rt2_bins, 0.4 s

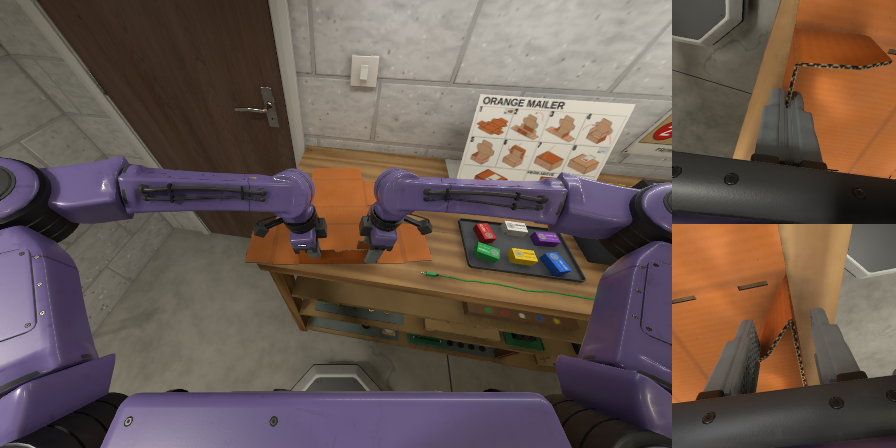R 429 -87 59, 0 13 -99, -100 0 0, 45. L 419 54 67, 0 -14 -99, 100 0 0, 3. Base. Head 0 52. Camera 126 1 557, 61 0 -79, 0 -100 0

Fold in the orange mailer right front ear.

0 127 126 148 129 129 127 210 128 128 128 128 128 128 254 128 128 128 128 128
